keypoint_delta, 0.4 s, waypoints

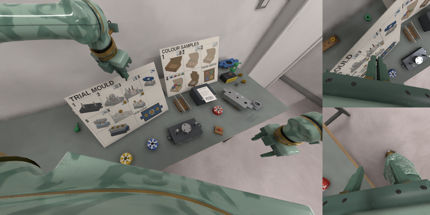R 444 519 137, 0 100 -1, 9 -1 -100, 63. L -148 302 360, 11 95 28, 91 1 -41, 5. Base. Camera 612, 0 83 56, 100 0 0

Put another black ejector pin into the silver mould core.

R500500500 L616571447497501499506501495 B500500500
